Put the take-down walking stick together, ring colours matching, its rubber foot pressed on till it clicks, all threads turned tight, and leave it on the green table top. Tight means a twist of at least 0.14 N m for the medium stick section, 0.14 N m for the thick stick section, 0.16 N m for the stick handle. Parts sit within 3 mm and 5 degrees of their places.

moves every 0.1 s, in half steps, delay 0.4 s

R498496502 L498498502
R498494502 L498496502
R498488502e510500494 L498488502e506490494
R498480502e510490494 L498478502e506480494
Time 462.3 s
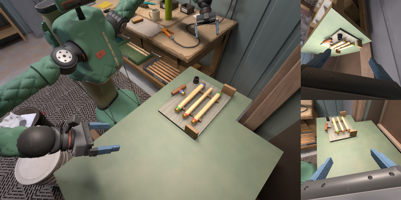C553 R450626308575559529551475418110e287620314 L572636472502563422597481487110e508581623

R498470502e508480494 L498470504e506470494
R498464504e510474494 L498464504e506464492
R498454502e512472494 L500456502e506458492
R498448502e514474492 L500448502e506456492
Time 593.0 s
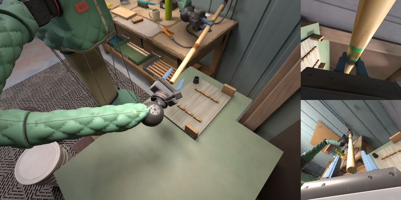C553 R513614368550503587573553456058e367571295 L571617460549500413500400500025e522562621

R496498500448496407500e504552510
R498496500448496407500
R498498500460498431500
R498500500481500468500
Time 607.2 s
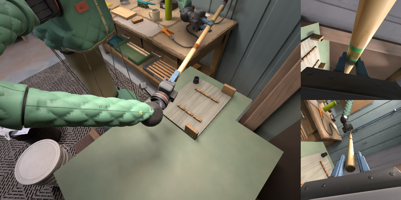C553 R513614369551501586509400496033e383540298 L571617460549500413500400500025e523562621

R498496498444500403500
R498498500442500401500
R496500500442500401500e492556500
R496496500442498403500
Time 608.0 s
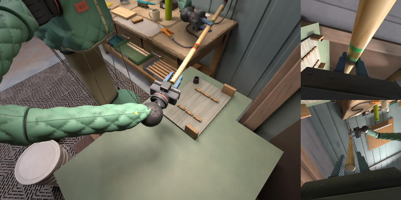C553 R512615369551501586414500551033e371563295 L571617460549500413500400500025e523562620

R498496500442498401500
R496498500442498399500e496552508
R496498500442500401500
R498498500444500401500
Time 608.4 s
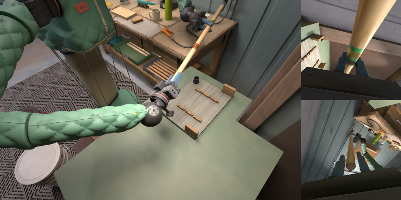C553 R512614369551502586442575533033e367572295 L571617460549500413500400500025e523562621

R496498500444500403500e498552510
R496496500442498403500
R498496500440498399500
R498498500442498399500e502558516
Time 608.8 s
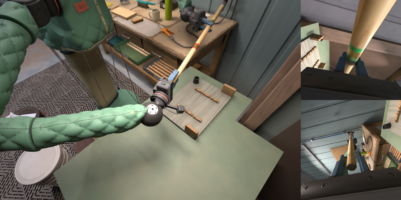C553 R512614369551502586509599492033e364582297 L571617460549500413500400500025e523561620

R498498500444498401500
R496496500444498401500e502556518
R496498500442500401500
R498498500448500409500e504550518
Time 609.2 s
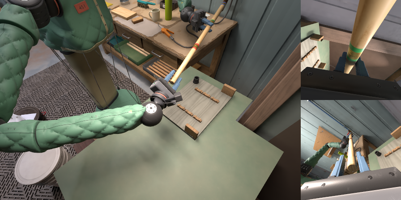C553 R512614369551502586569558458033e361593299 L571617460549500413500400500025e523562620

R498498500469500445500
R498496500488500478500
hold
R496498500500500500467
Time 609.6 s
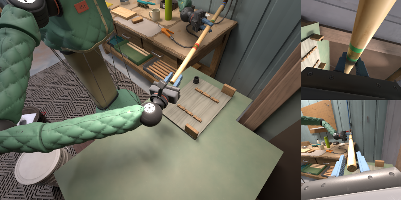C553 R512614369551502586584480450033e359603302 L571617460549500413500400500025e523562620

R496498500
hold
hold
R498496500506500510500
